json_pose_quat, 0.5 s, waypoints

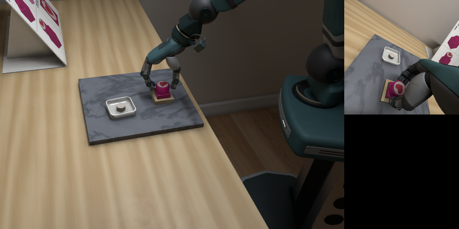R 508 91 62, -11 7 -99, 99 4 -11, 43, tips 16 18 124, 22 76 125, 4 76 125. Camera 418 901 628, 5 -77 -64, -99 -11 5
{"arm": {"position": [0.508, 0.091, 0.062], "rotation": [0.065, -0.694, -0.717, 0.012], "gripper": 0.043, "thumb": [0.016, 0.018, 0.124], "index": [0.022, 0.076, 0.125], "middle": [0.004, 0.076, 0.125]}}

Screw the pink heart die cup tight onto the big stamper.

{"arm": {"position": [0.505, 0.094, 0.061], "rotation": [-0.179, -0.353, -0.909, 0.129], "gripper": 0.044, "thumb": [0.016, 0.017, 0.124], "index": [0.021, 0.076, 0.125]}}
